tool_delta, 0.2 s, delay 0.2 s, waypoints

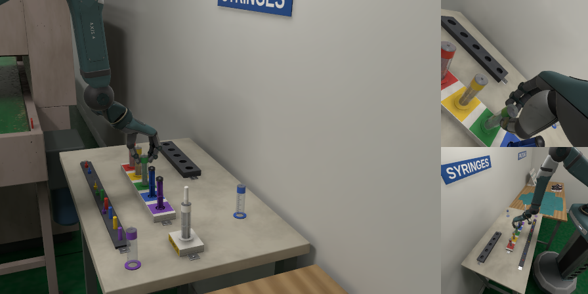R -205 490 1218, 4 100 4, 87 -5 49, 18, tips 16 30 124, 25 64 125, 7 62 125. Base. Camera 597, 1 34 94, 100 -3 0

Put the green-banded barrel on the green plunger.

R500500491501500500523t499489500i499510500m500513500 B500500500
